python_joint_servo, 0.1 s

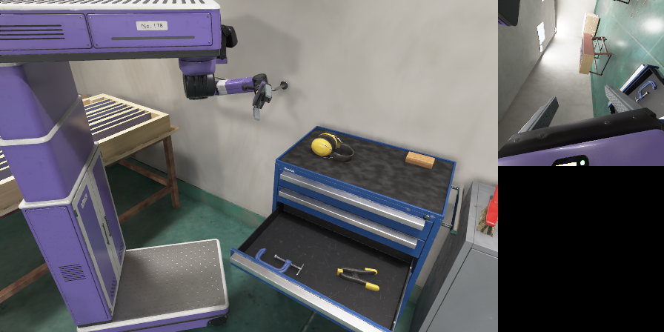R joints -96 68 91 127 28 73 -38, 571 -34 534, -19 -98 -9, -36 15 -92, 104. Torso joints 485. Camera 269 -1270 1015, 17 84 -52, 98 -19 1
arm.servo_j([-1.670, 1.186, 1.586, 2.225, 0.489, 1.267, -0.657])
arm.gripper.move(0.104)
torso.move(0.485)

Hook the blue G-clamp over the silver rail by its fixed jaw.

arm.servo_j([-1.572, 1.152, 1.632, 2.263, 0.504, 1.102, -0.723])
